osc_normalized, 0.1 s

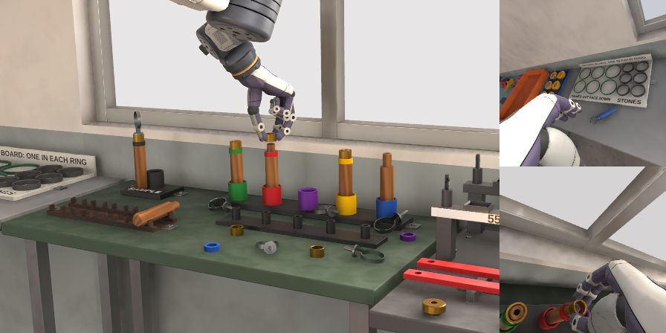R 503 -647 952, -1 0 -100, 26 -96 0, 15, tips 15 30 124, 23 60 126, 5 60 125, -10 42 56, -22 42 51. L 609 -5 1147, 0 0 -100, -100 0 0, 96, tips 15 12 123, 21 -106 124, 4 -106 125, -13 -107 122, -28 -104 102. Base. Camera -955 -277 1220, 95 -21 -22, -23 -97 -3

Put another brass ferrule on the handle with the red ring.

[0.002, -0.005, -0.019, 0.000, 0.000, 0.000, 0.99, 0.000, 0.000, 0.000, 0.000, 0.000, 0.000, 0.000, 0.000, 0.000, 0.000, 0.000, 0.000, 0.000, 0.000, 0.000, 0.000, 0.000, 0.000, 0.000, 0.000, 0.000, -1.00, 0.000, 0.000, 0.000, 0.000, 0.000, 0.000, 0.000, 0.000, 0.000, 0.000, 0.000, 0.000, 0.000, 0.000, 0.000, 0.000, 0.000, 0.000]
